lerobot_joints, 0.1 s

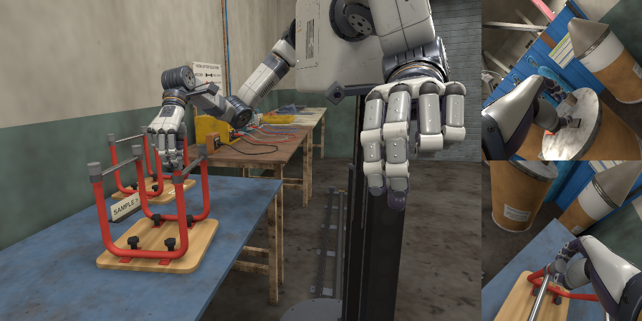R joints 41 6 -48 91 45 -78 -14, 512 95 1024, 0 0 -100, 36 93 0, 22, tips 15 27 125, 24 65 125, 6 64 125, -10 43 56, -22 42 50. L joints -49 141 -50 136 -13 -87 -172, 287 603 1104, 28 49 -82, -61 -57 -55, 40, tips 15 -19 124, 23 -74 126, 6 -75 125, -10 -40 66, -21 -39 60. Torso joints 851. Base. Camera 462 830 1201, -15 -96 -25, -98 17 -4
{"right_j1.pos": 41.2, "right_j2.pos": 5.6, "right_j3.pos": -47.9, "right_j4.pos": 91.4, "right_j5.pos": 45.1, "right_j6.pos": -78.0, "right_j7.pos": -13.5, "right_grip.pos": 23, "right_thumb_x.pos": 15.4, "right_thumb_y.pos": 27.4, "right_thumb_z.pos": 124.6, "right_index_x.pos": 24.1, "right_index_y.pos": 65.0, "right_index_z.pos": 125.3, "right_middle_x.pos": 6.1, "right_middle_y.pos": 63.9, "right_middle_z.pos": 125.4, "right_ring_x.pos": -10.4, "right_ring_y.pos": 43.0, "right_ring_z.pos": 55.8, "right_little_x.pos": -21.8, "right_little_y.pos": 42.0, "right_little_z.pos": 50.5, "left_j1.pos": -49.0, "left_j2.pos": 141.3, "left_j3.pos": -50.5, "left_j4.pos": 135.8, "left_j5.pos": -12.7, "left_j6.pos": -86.9, "left_j7.pos": -172.4, "left_grip.pos": 42, "left_thumb_x.pos": 15.1, "left_thumb_y.pos": -19.1, "left_thumb_z.pos": 124.4, "left_index_x.pos": 23.3, "left_index_y.pos": -74.5, "left_index_z.pos": 125.6, "left_middle_x.pos": 6.4, "left_middle_y.pos": -74.6, "left_middle_z.pos": 125.4, "left_ring_x.pos": -9.5, "left_ring_y.pos": -40.2, "left_ring_z.pos": 65.8, "left_little_x.pos": -21.2, "left_little_y.pos": -38.6, "left_little_z.pos": 60.0, "t1.pos": 850.7, "forward.pos": 0.0, "left.pos": 0.0, "turn_left.pos": 0.0}

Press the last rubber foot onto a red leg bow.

{"right_j1.pos": 41.2, "right_j2.pos": 5.6, "right_j3.pos": -47.9, "right_j4.pos": 91.5, "right_j5.pos": 44.8, "right_j6.pos": -78.0, "right_j7.pos": -13.2, "right_grip.pos": 7, "right_thumb_x.pos": 16.6, "right_thumb_y.pos": 38.2, "right_thumb_z.pos": 122.2, "right_index_x.pos": 22.8, "right_index_y.pos": 58.2, "right_index_z.pos": 123.5, "right_middle_x.pos": 6.1, "right_middle_y.pos": 60.5, "right_middle_z.pos": 124.2, "right_ring_x.pos": -10.2, "right_ring_y.pos": 42.6, "right_ring_z.pos": 55.9, "right_little_x.pos": -20.9, "right_little_y.pos": 41.3, "right_little_z.pos": 51.0, "left_j1.pos": -49.0, "left_j2.pos": 141.3, "left_j3.pos": -50.4, "left_j4.pos": 135.7, "left_j5.pos": -12.6, "left_j6.pos": -86.9, "left_j7.pos": -172.4, "left_grip.pos": 42, "left_thumb_x.pos": 15.0, "left_thumb_y.pos": -19.3, "left_thumb_z.pos": 124.4, "left_index_x.pos": 23.4, "left_index_y.pos": -74.4, "left_index_z.pos": 125.6, "left_middle_x.pos": 6.4, "left_middle_y.pos": -74.5, "left_middle_z.pos": 125.4, "left_ring_x.pos": -9.5, "left_ring_y.pos": -40.5, "left_ring_z.pos": 65.3, "left_little_x.pos": -21.0, "left_little_y.pos": -38.6, "left_little_z.pos": 60.1, "t1.pos": 850.7, "forward.pos": 0.0, "left.pos": 0.0, "turn_left.pos": 0.0}
